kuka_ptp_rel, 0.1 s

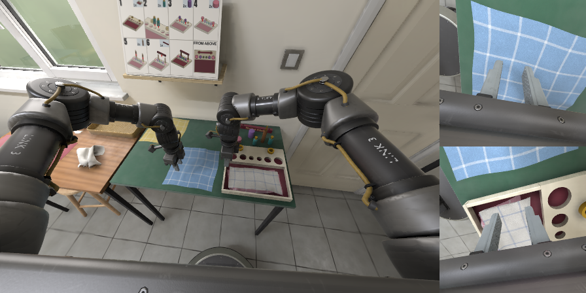R joints 95 -2 -113 80 -68 9 89, 531 -10 894, 0 0 -100, 99 -11 0, 37. L joints 93 26 -121 95 -61 1 62, 524 227 844, -1 0 -100, 99 -11 -1, 31. Torso joints 753. Base. Head 3 49. Camera 129 5 1446, 66 3 -75, 5 -100 0

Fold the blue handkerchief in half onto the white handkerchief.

R: PTP_REL {A1 -1.00, A2 -2.45, A3 -0.78, A4 -4.44, A5 0.16, A6 1.27, A7 -1.59}
L: PTP_REL {A1 -0.11, A2 -0.02, A3 -0.23, A4 -2.18, A5 0.20, A6 0.97, A7 -1.89}
L: GRIP(34.9)
